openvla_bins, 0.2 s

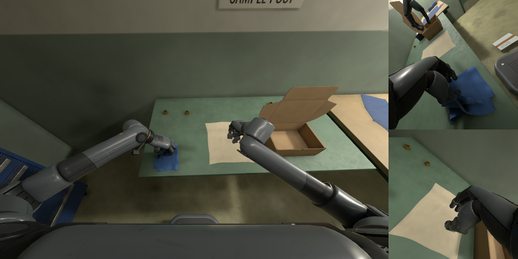R 195 36 649, -2 60 80, -1 -80 60, 36, tips 17 21 123, 26 73 124, 6 73 125, -15 74 120. L -153 125 689, -4 62 78, -99 8 -12, 28, tips 17 -25 123, 25 -68 124, 6 -72 124, -15 -71 121. Base. Head 0 52. Camera 690, 0 -61 -79

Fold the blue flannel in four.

128 128 128 128 128 128 97 128 128 128 128 128 128 128 128 128 128 128 128 133 126 128 128 129 127 63 128 128 128 128 128 128 128 128 128 128 128 128 128 128 128 128 128
